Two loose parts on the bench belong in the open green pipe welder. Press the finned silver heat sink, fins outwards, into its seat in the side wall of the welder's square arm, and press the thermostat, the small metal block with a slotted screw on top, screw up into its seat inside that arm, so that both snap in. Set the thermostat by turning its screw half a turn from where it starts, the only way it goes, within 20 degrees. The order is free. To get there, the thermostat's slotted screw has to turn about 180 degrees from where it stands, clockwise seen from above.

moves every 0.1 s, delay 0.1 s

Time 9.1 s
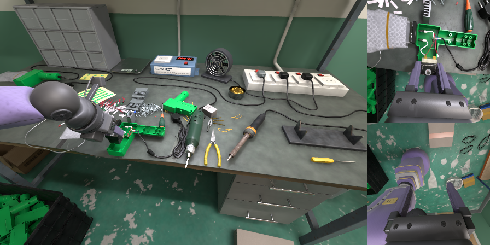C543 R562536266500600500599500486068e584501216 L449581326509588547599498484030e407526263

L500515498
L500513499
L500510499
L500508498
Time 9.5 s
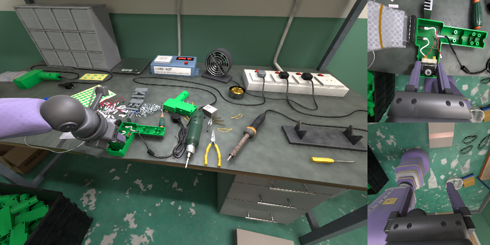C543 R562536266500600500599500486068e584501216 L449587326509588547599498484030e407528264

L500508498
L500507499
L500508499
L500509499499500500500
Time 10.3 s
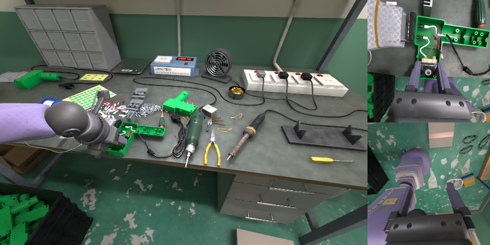C543 R562537267500600500599500486068e583501217 L449589326508587548599499484030e408528265

L499496499
L500496499
L500496499
hold
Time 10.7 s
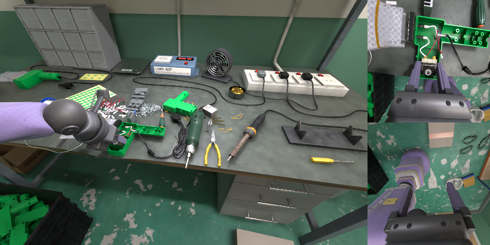C543 R562537266500600500599500486068e584501215 L449588325509588546599498484030e407529264

hold
L500499498500500500500
hold
hold
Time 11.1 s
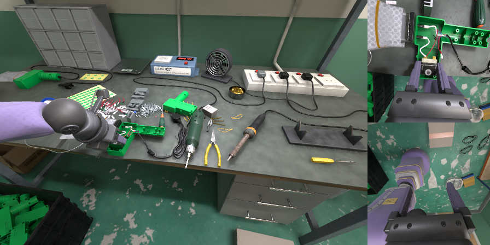C543 R562537266500600500599500486068e584501215 L449588325510588546599497484030e407529264

hold
L500499499500500500510
L500499499500500500508
hold
hold
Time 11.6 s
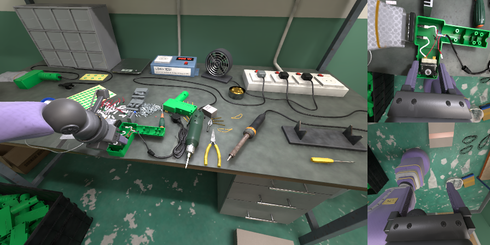C543 R562537266500600500599500486068e584501216 L449588326510588546599497484038e407529265

L500499499
L500490500501500501500
L500480503502500501500
L501482519
L502489540500500501500
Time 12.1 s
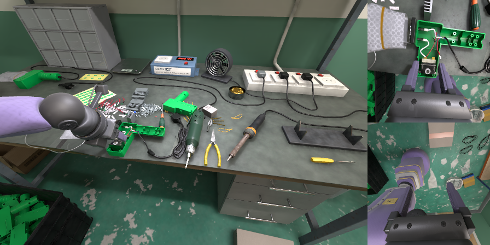C543 R562537266500600500599500486068e584501216 L449584326509588547599498484038e407528264

L503494551
L503496552
L503498543
L502500532
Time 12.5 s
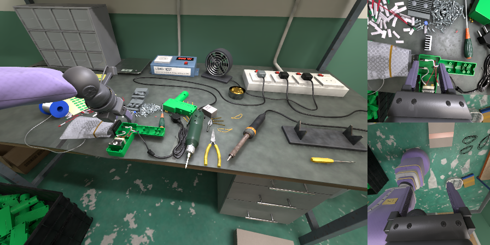C543 R562537266500600500599500486068e584501215 L449581347508588546599499484038e419524276

L501500517
L500500505501499501500
hold
L500499499501500500500
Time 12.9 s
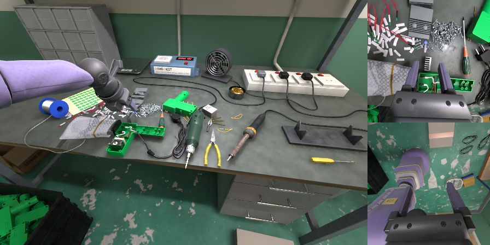C543 R562537266500600500599500486068e584501215 L450581356508588547599500485038e426526282

L500500498
L500506498
L500514499500499500500
L500515499
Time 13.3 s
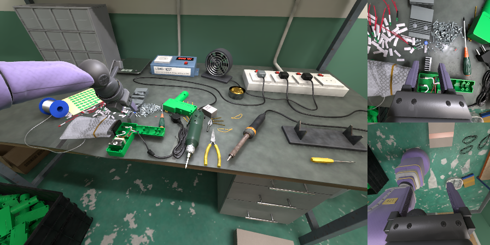C543 R562537266500600500599500486068e584501215 L450582356508588547599500485038e426527282

L500512498
L500507498
hold
hold
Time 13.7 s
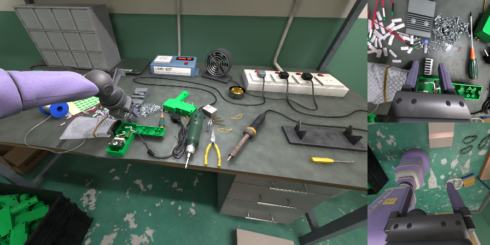C543 R562537266500600500599500486068e584501215 L450588356507588547599500486038e427529283

L500498498501500500462
hold
hold
hold
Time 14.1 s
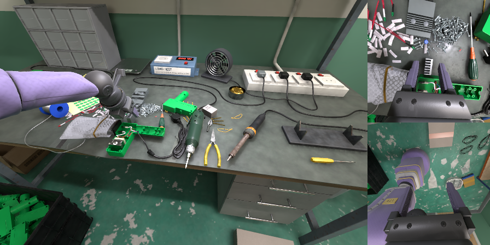C543 R562537266500600500599500486068e584501215 L450588356507587548599500486032e427529283

hold
hold
hold
L500491498
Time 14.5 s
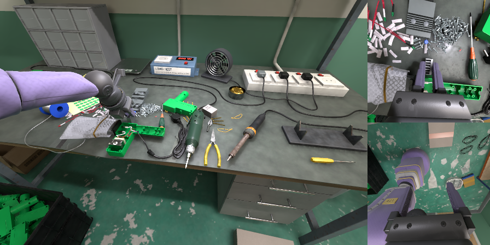C543 R562537266500600500599500486068e584501215 L450588356507587548599500486013e427529283

L500481497
L497474488
L493470477e481489484
L488479466
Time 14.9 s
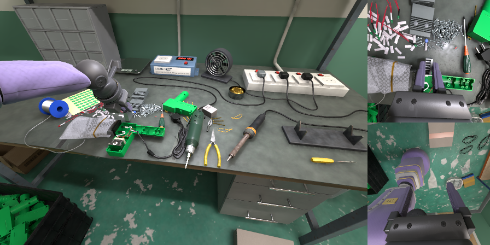C543 R562537266500600500599500486068e584501215 L449579353507587548599500486013e424525280

L485492457499501499500
L485499453
L486501454
L489503464499500499500
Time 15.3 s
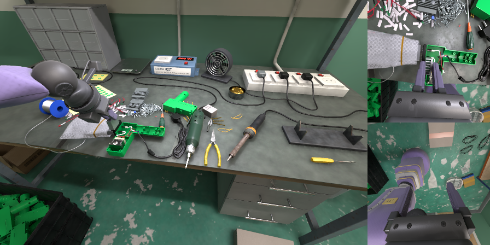C543 R562537266500600500599500486068e584501215 L443575335508587548599499485013e410524267

L493506476
L497505487
L499502495
hold
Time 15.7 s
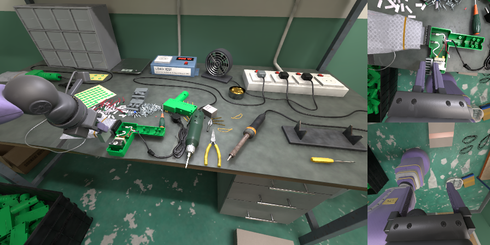C543 R562537266500600500599500486068e584501216 L441577326509587548599498485013e404529258

hold
L500505498500501500500
L500511498
L500514499
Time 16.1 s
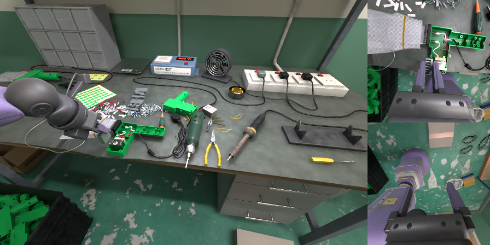C543 R562537266500600500599500486068e584501216 L441579326510588547599498484013e404529258

L500514499
L500511499
L500508498
L500505498
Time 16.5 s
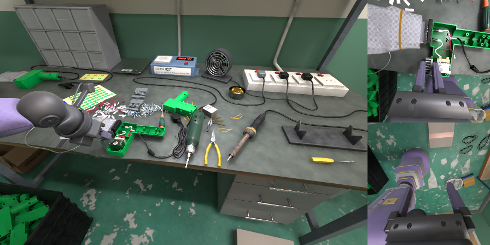C543 R562537266500600500599500486068e584501216 L440585326510588547599498484013e404530259

L501502499
hold
hold
hold
L500499499500500500510
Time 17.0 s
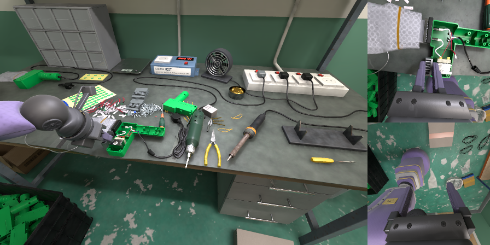C543 R562537266500600500599500486068e584501216 L441586326510588547599498484013e404530259

L500499499500500500507
hold
hold
L500496498
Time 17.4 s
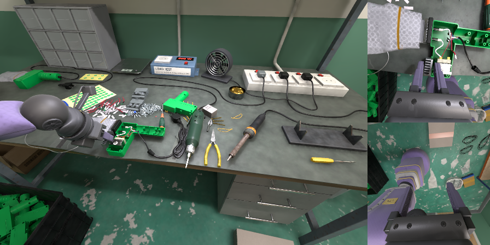C543 R562537266500600500599500486068e584501216 L441586326510588547599498484020e404530260

L500491498
L500490498
hold
L500498499
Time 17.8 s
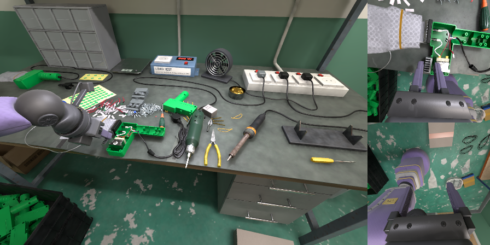C543 R562537266500600500599500486068e584501216 L441583326510588547599498484020e404530259

hold
hold
L499500499496489501522
L498501499492475501500e513489519
L498501499488464499500
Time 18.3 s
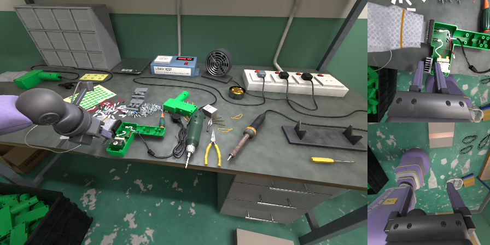C543 R562537266500600500599500486068e584501216 L440583326506589545600498491021e405529260

L498501498486457497500
L499501497486455495500
L500502496486454493500
L501501497488454490500
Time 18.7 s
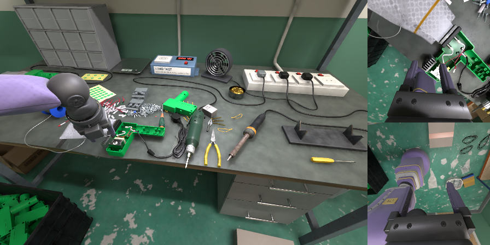C543 R562536266500600500599500486068e584501215 L439584326488596524586498550042e413523270

L501501497490455489500e511505513
L502501498493458488500
L502501499495464489500
L501504499497479494500
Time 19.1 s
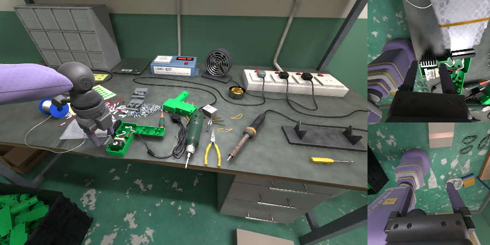C543 R562537266500600500599500486068e584501215 L440585325496600502535499594042e417524275

L500507499499493498500
L500507499
L500505498
L500503498
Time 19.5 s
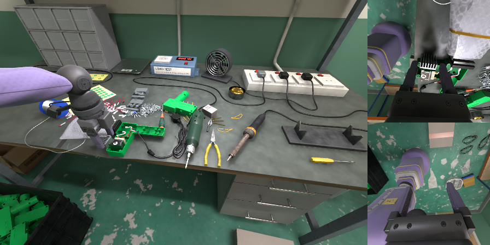C543 R562537266500600500599500486068e584501215 L440588325502600499516501599042e418525275

hold
L500499499
hold
L500499499501500500460
L500499499501500500460
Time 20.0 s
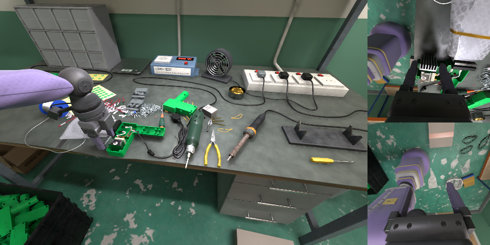C543 R562537266500600500599500486068e584501215 L440589325502600499516501599042e418526276

L500499498500500500460
L500499498500500500467
L500500499
L500502499
L500504499
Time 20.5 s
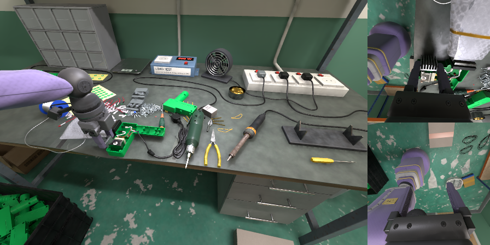C543 R562537266500600500599500486068e584501215 L440589325502600500516500599032e418526275

L500507499
L500508499e505498503
L500508499e505499504
hold
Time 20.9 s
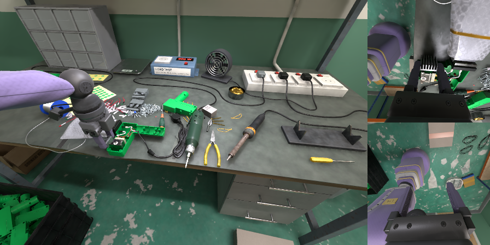C543 R562537267500600500599500486068e584501216 L440589326502600500516499599032e418525277

L500504499
L500501499
L500498499
L500496499
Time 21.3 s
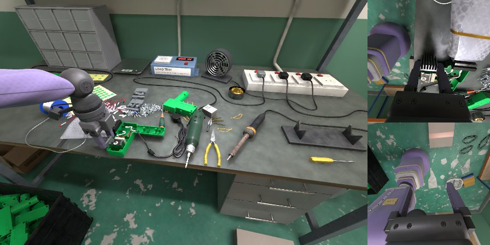C543 R562537267500600500599500486068e584501216 L440589326502600500516500599032e419525276

hold
hold
hold
hold
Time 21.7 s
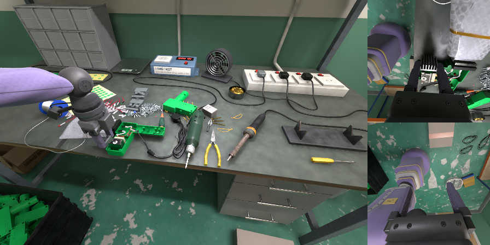C543 R562537266500600500599500486068e584501215 L440589325502600500516500599032e418524275

L500498498500500500510
L500498498500500500507
hold
hold
L500498499
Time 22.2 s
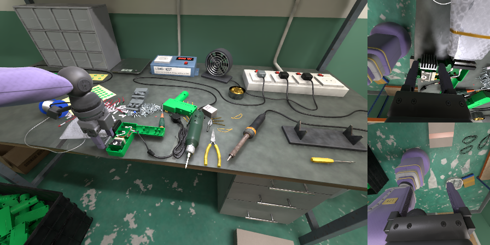C543 R562537266500600500599500486068e584501215 L440588325502600499516500599039e418524276

L500494499500497500500
L501490499500492500500
L502489498500479500500
L504491497500465500500
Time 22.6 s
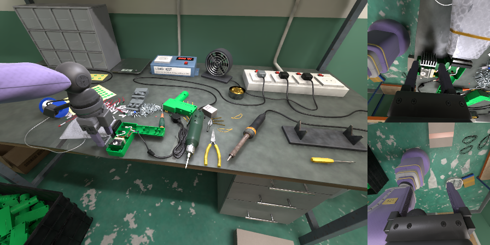C543 R562537266500600500599500486068e584501215 L441585325502600500506500600039e418523275

L507495496500459501500
L509497495499458501500
L509498495499458500500
L509499495499458500500
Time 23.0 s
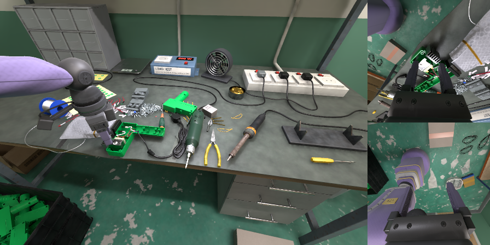C543 R562537266500600500599500486068e584501215 L444583324501600500448501585039e420520275

L509499495499458500500
L509499495499459499500
L507500496500466499500
L504502498500476500500
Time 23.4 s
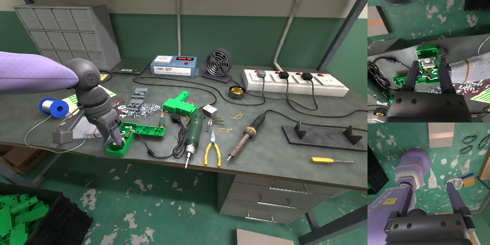C543 R562537266500600500599500486068e584501215 L448583323502600499408502539039e422517276

L501501498500488500500
L500500498
hold
L500499499500500500500
L500499499500500500478
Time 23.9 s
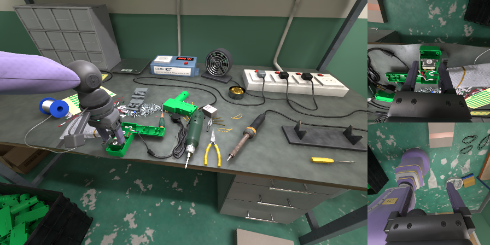C543 R562537266500600500599500486068e584501215 L448584322502600500403502523039e422516276

hold
hold
hold
L500500499
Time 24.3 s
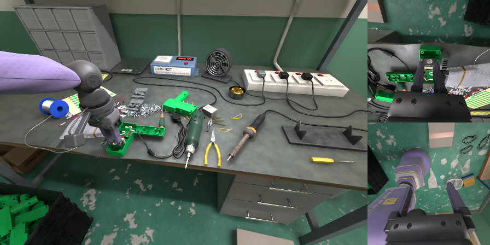C543 R562537266500600500599500486068e584501215 L448584322502600500403502523017e423516276

L499503499
L499505499
L500505498
L500504498
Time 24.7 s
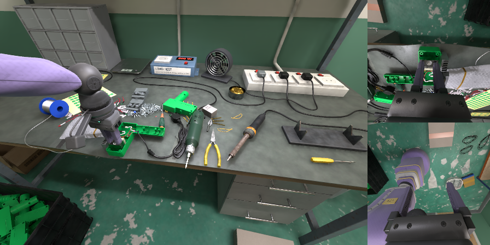C543 R562537266500600500599500486068e584501215 L448586323502600500403502524017e423517276

hold
L500501499
L500500499
hold
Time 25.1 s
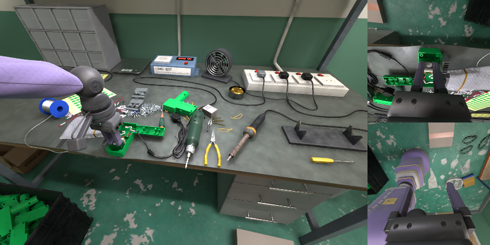C543 R562537266500600500599500486068e584501215 L448587322502600500403502524017e423517276

L500499498500500499483
hold
hold
hold
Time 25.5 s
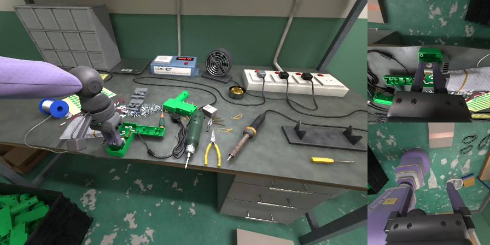C543 R562537266500600500599500486068e584501215 L448587322503600500403503524017e422518276

hold
hold
L500499499
hold
L500499499500502500500
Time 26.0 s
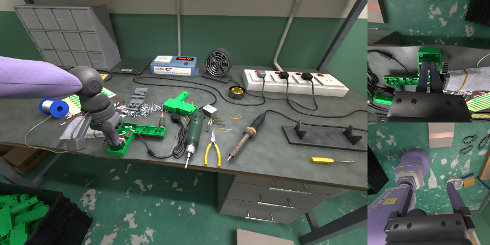C543 R562537266500600500599500486068e584501215 L448587322503600499403503523005e422518276

L500499499500516500500
L500499499501532500500
L500499499501543500500
L500499499501549500500
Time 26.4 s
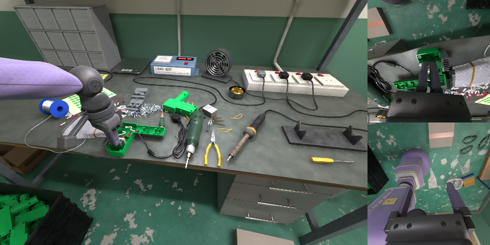C543 R562537266500600500599500486068e584501215 L448587322502600499416502554005e422518276

L500499499502552500500
L500499499502552500500
L500499499501552500500
L500499499501552500500
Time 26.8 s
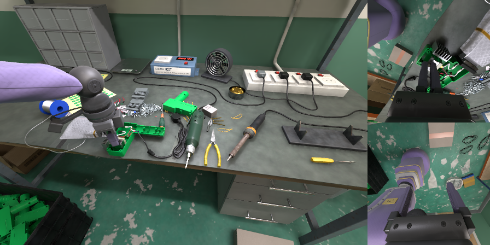C543 R562537266500600500599500486068e584501215 L448587322502600499479501598005e421521276

L500500499501552500500
L499500499501551500500
L499499499501552499500
L500499499501552499500
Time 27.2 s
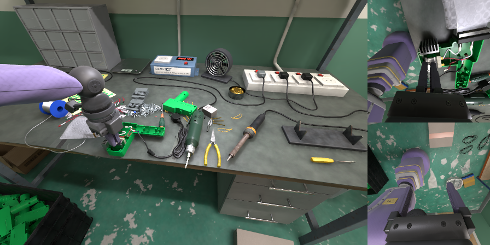C543 R562537266500600500599500486068e584501216 L448587322501600499554500584005e420523276

L500499499501552500500
L500499499502552500500
L500499499502552499500
L500499499501551500500
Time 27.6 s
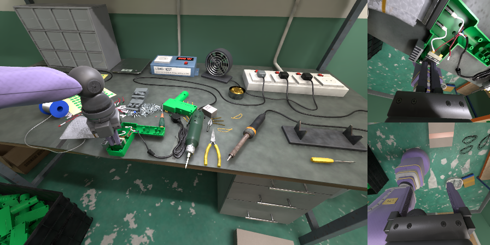C543 R562537266500600500599500486068e584501216 L448587322502600500598499520005e419524276

L500499499501546500500
L500499499501539500500
L500499499500523500500
hold
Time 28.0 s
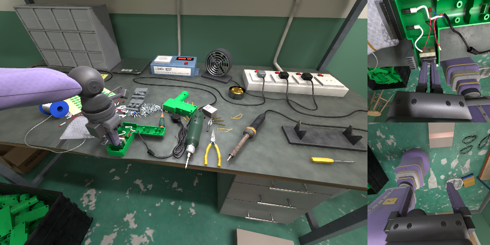C543 R562537266500600500599500486068e584501216 L448587322501600500591499458005e418525276

hold
hold
L500499499501500500515
hold
hold
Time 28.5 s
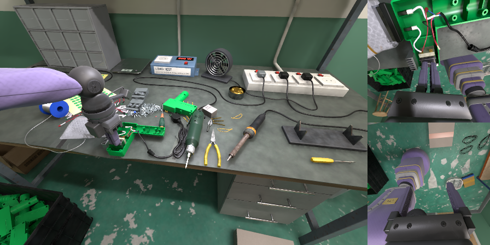C543 R562537266500600500599500486068e584501216 L448587322501600500590499456005e418525276

hold
hold
hold
L499495498
L499487498
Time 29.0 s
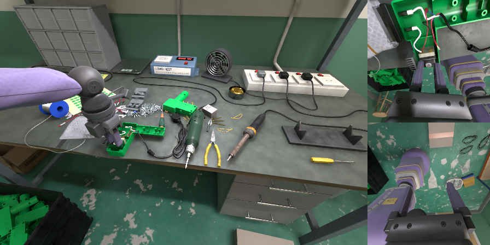C543 R562537266500600500599500486068e584501215 L448587322501600500590499456020e418525276

L498479494
L494473486
L492474483
L493481485
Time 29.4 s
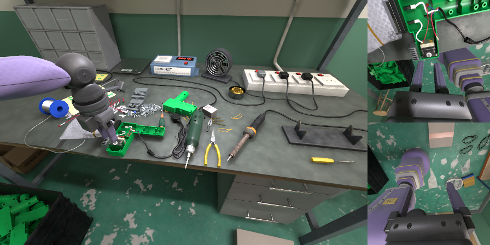C543 R562537266500600500599500486068e584501215 L447578320501600500590499456020e416522272

L495489490499500500500
hold
hold
hold
